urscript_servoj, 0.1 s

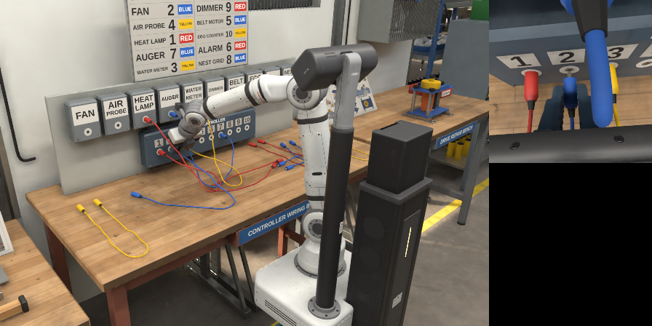R joints -23 6 108 -31 32 46, 602 170 92, 65 -1 -76, -1 -100 0, 15. Torso joints 213. Base. Camera -616 932 661, 68 -61 -40, -67 -75 1
servoj([-0.4098, 0.1035, 1.8848, -0.5334, 0.5552, 0.7942])
rq_move(221)
set_torso([0.213])
set_base([0.000, 0.000, 0.0000])

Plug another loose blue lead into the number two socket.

servoj([-0.4022, 0.1186, 1.8642, -0.5203, 0.5572, 0.7752])
rq_move(255)
set_base([0.000, 0.000, 0.0001])
